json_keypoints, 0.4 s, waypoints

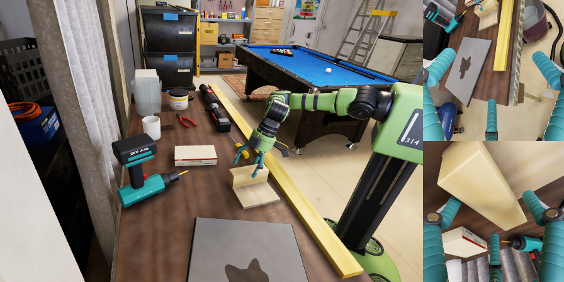R 387 -505 65, 27 -21 -94, 66 75 2, 85. L 495 35 280, -19 -85 -49, -92 33 -22, 102. Camera 1042 -301 581, -75 -41 -52, -51 86 5
{"right": {"points": [354.3, -479.6, 178.1, 352.8, -544.1, 64.2, 421.3, -465.3, 66.6]}, "left": {"points": [517.7, 137.2, 339.1, 439.2, 55.2, 266.7, 551.3, 15.1, 293.4]}}

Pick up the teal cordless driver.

{"right": {"points": [356.5, -500.3, 232.9, 359.7, -558.9, 115.9, 435.0, -487.6, 128.9]}, "left": {"points": [517.6, 137.3, 339.2, 439.1, 55.3, 266.8, 551.2, 15.2, 293.5]}}
